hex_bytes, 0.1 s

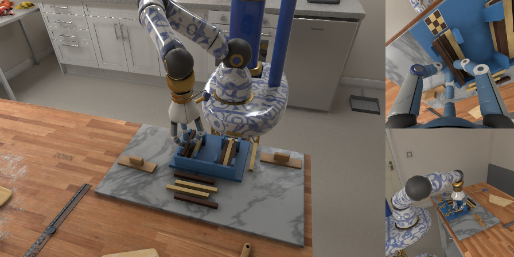R -32 556 636, 4 100 -2, 21 -3 -98, 15, tips 0 -15 146, 15 8 146, -12 7 146. Base. Camera 625, -2 63 78, 100 3 0

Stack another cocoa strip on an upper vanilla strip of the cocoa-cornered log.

7FE7FF80E7F47FA7FFEB080080080081381180C800800800800800800
